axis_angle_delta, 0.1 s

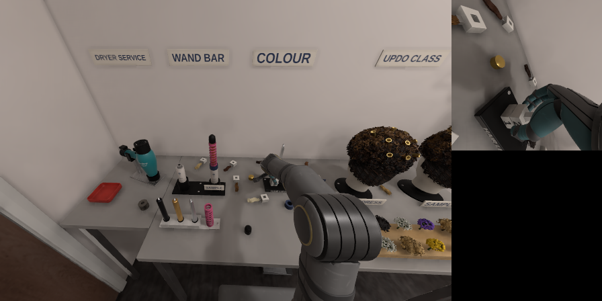R 547 -53 52, 0 -41 -91, 100 -1 0, 39, tips 13 13 105, 18 65 105, 4 65 106. Base. Camera 28 162 577, 82 3 -58, 3 -100 0

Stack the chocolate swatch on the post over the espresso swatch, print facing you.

position: 0.1 2.1 1.9; gripper: 4.3; thumb: 0.0 -0.2 0.0; index: 0.0 0.2 0.0; middle: 0.0 0.3 0.0
